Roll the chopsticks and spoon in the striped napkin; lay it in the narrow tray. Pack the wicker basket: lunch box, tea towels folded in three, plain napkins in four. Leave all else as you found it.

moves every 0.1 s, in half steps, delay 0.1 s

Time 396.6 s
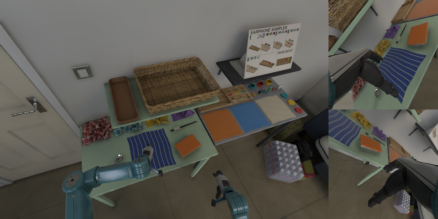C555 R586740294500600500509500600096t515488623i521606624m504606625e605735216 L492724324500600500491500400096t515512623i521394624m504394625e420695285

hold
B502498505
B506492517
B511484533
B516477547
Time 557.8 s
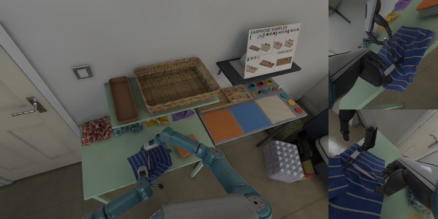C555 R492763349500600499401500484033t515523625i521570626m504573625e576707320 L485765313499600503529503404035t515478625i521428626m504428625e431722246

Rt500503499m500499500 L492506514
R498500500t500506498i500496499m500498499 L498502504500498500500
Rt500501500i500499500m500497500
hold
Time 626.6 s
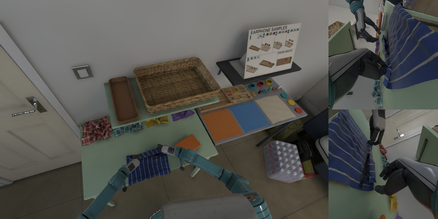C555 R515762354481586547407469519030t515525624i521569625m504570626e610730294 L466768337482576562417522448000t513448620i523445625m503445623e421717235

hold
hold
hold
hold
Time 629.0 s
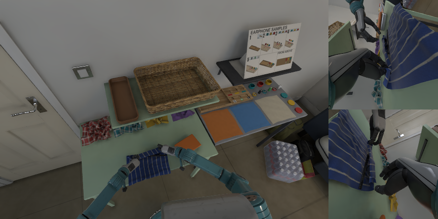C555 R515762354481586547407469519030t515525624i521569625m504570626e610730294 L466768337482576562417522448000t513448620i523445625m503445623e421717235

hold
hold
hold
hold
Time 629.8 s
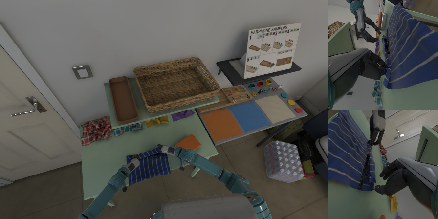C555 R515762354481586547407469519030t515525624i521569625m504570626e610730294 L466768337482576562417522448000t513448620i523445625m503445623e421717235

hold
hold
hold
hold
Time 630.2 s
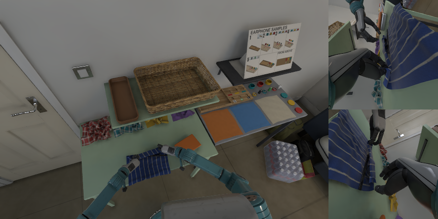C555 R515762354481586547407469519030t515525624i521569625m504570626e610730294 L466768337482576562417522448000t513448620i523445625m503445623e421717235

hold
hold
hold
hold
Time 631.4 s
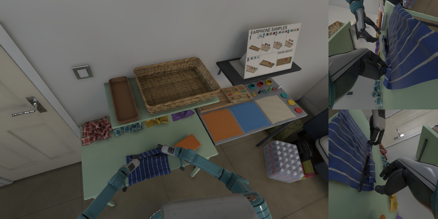C555 R515762354481586547407469519030t515525624i521569625m504570626e610730294 L466768337482576562417522448000t513448620i523445625m503445623e421717235

hold
hold
hold
hold
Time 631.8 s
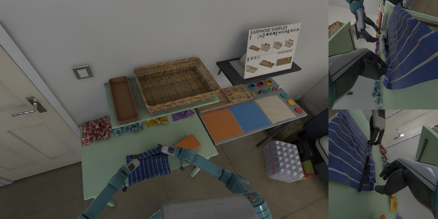C555 R515762354481586547407469519030t515525624i521569625m504570626e610730294 L466768337482576562417522448000t513448620i523445625m503445623e421717235

hold
hold
hold
hold
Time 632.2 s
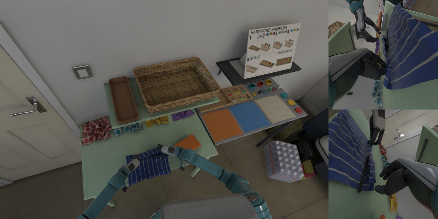C555 R515762354481586547407469519030t515525624i521569625m504570626e610730294 L466768337482576562417522448000t513448620i523445625m503445623e421717235

hold
hold
hold
hold
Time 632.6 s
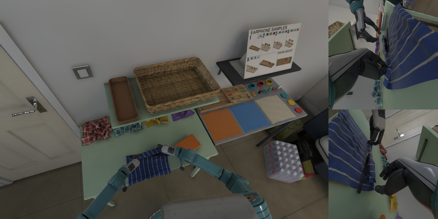C555 R515762354481586547407469519030t515525624i521569625m504570626e610730294 L466768337482576562417522448000t513448620i523445625m503445623e421717235

hold
hold
hold
hold
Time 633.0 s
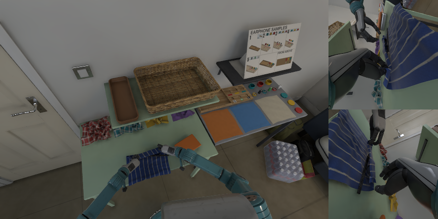C555 R515762354481586547407469519030t515525624i521569625m504570626e610730294 L466768337482576562417522448000t513448620i523445625m503445623e421717235

hold
hold
hold
hold
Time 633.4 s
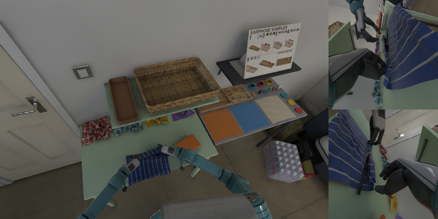C555 R515762354481586547407469519030t515525624i521569625m504570626e610730294 L466768337482576562417522448000t513448620i523445625m503445623e421717235

hold
hold
R496498502496504498500t500498500i500501500m500501499 Lt506483491i497518492
R492496502490506496500t500497500i500502500m500502499 Lt504494497i498511495m501504499
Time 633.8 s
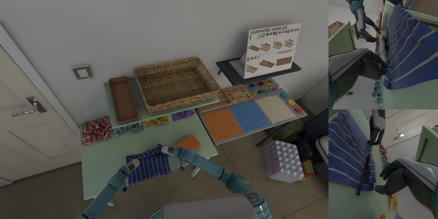C555 R515762354481586547407469519030t515525624i521569625m504570626e610730294 L466768337482576562417522448000t513448620i523445625m503445623e421717235

R490496502486510494500i500502500m500502500 Lt503510502i499501499m502498501
R488496502482512492500t500497500i500503500m500503500 Lt503516504i499497500m502497502
R486494504480514492500i500502500 Lt503521505i498493501m501492502
R484494506478516493500t500498500i500502500m500503500 Lt502516503i499495500m500495501
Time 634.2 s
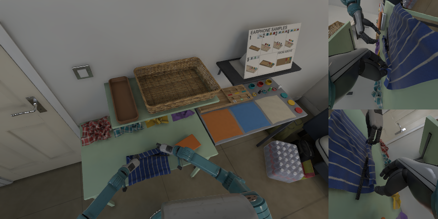C555 R513762354487591540407474528035t515522624i521572625m504572625e605730296 L466768337481576562417522448000t514456622i522443625m504443624e421717235

R486496504480516492500 Lt500510501i500493500m500493500
R488496504480516492500t500498500i500502500 Lt500501500i500498500m500499500
R488498504482514494500 L500494502496498496500t500503500i500495500m500495500
R488498504482514494500m500501500 L500486504494494494500t500501500i500498500m500497500
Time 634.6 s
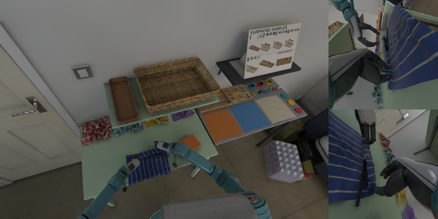C555 R511761355496596526410485542039t515520624i521574625m504574625e597730299 L466768337481576562417522448020t515471624i521436625m504436625e421717235

R490500504482516494500 L498478506490488490500t500505500i500495500m500495500
R490500504482516496500i500501500 L498474508486484484500t500502500i500498500m500498500
R490500504484516496500 L498474510484482482500t500505500i500496500m500496500
R490502504484516496500t500499500i500501500m500501500e478484521 L500478510484482482500t500502500i500498500m500498500
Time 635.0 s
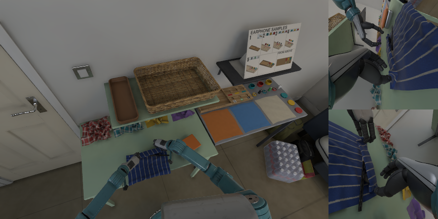C555 R509761355501599513415494553041t515519624i521575625m504575625e590729301 L465764338483582555423524440027t515474624i521432625m504432625e420716236

R490502504482518496500e485476528 L500486510484480482500t500504500i500497500m500496500
R490502506482518496500t500498500i500501500m500501500e485476528 L500492510482480486500t500502500m500498500
R490502504482518498500e478482519 L500496510482478488500t500503500i500497500m500498500
R492502504482518498500i500501500m500501500 L500498510480478488500m500498500
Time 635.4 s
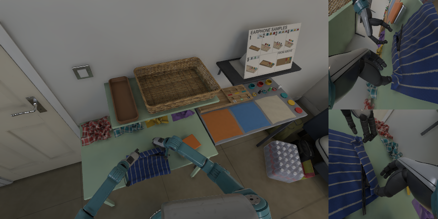C555 R507761356505600500423504563043t515518624i521576625m504576625e585724306 L466761339486590542436524427034t515477624i521429625m504428625e422716240

R492500504484516498500 L502500508478476489500t500502500i500498500
R492502504484516500500t501499500i500501500m500501500 L502500510478476491500t500502500i500498500m500498500
R494502504486516500500 L502498510478476491500
R494502504486514500500m500501500 L502498510476474489500t500502500m500498500
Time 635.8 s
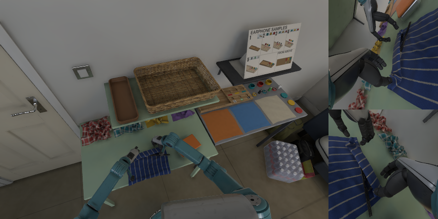C555 R505762356505599486431513572045t515517624i521577625m504577625e580722308 L466761341488596525451516414038t515480624i521426625m504426625e426718245

R494502504488512500500t500499500 L502500510476474489500i500499500m500499500
R494502502490512500500i500501500m500501500 L502500510476474489500t500502500i500499500m500499500
R494502502490512500500t500499500 L502500508478474489500i500499500m500499500
R496502504490510500500t500499500i500501500m500501500 L502500508478474489500t500502500i500498500m500498500
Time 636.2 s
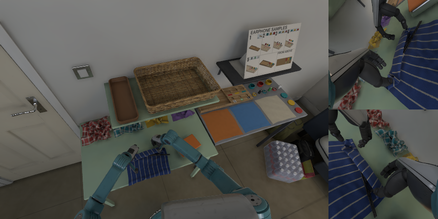C555 R504762356503597477439520576047t515516624i521578625m504578625e577721308 L467762342494600505469503405042t515481624i521425625m504425625e430718252

R498502502492510500500 L502502508478474489500m500499500
R498502502494508500500t500499500i500501500m500501500 L502500510480474488500t500502500i500498500m500498500
R498502502494506500500t500499500 L500502508480476486500m500499500
R498500502496504500500 L500500506482476486500i500499500m500498500
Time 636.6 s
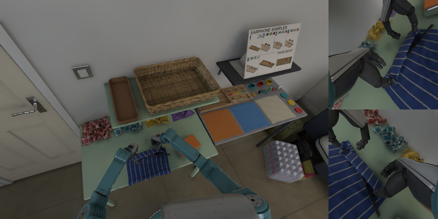C555 R503762357501596471444525579048t515515624i521578625m504579625e574720309 L467762343503599489488489401045t515483624i521423625m504423625e435717258

R498500500498504500500 L500500506484478488500i500499500
L500502504486482490500t500502500i500498500
R500500500500500500500 L500502504490486492500m500499500
L500500502494488494500i500499500
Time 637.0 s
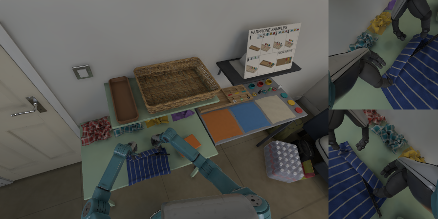C555 R502762357500595468446527580049t515515624i521579625m504579625e573719309 L468762344515596478502477403048t515484624i521422625m504421625e438716262

L500500502
hold
L500500500500500500500
hold
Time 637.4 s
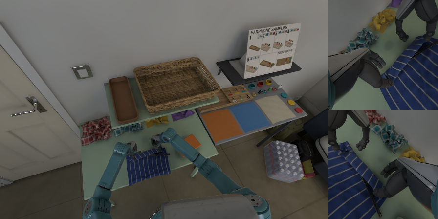C555 R502762357500595468446526580049t515515624i521579625m504579625e573719309 L468762344519595476507474404050t515486624i521421625m504421625e439716263

R502500500500498500500m500499500 Lt501500500
R506498498504492502500 L498500496504500500500
R510498496508486504500t500501500m499500500 L498498490508500502500t500499500i500501500m500501500
R514498494512480504500i500499500m500499500 L498498484514498504500
R516496494514474506500i499500500m501500500 L496496482516498506500t500499500
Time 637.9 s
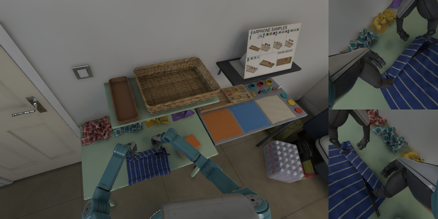C555 R504762357500596471442523578049t515515624i521579625m504579625e576720309 L468762343519596478507477403050t515486624i521421625m504421625e438717261

R520496494516470508500t500504500i500497500m500498500 L496496480518498506500
R524496491516470510500t500502500i500498500 L498494480520498506500
R524496491514470510500t500503500i500498500 L497496478520498506500i500501500m500501500
R524498491514468512500t499500500m500499500 L495496476518498504500
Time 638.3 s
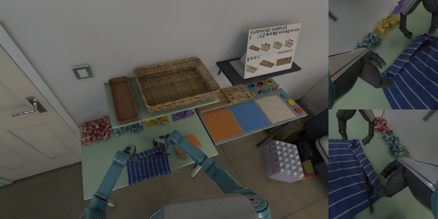C555 R508761356500599483426511566045t515517624i521577625m504577625e584723307 L467761340515599492509491401048t515485624i521422625m504422625e434721252

R526498491514466512500t499500500 L495498478518498504500t500499500
R526498491512468512500t500499500 L497498478520498506500
R526498491510468512500t501500500i500499500m500499500 L499500478520498506500t500499500i500501500
R524500489510466512500 L499502478518498504500
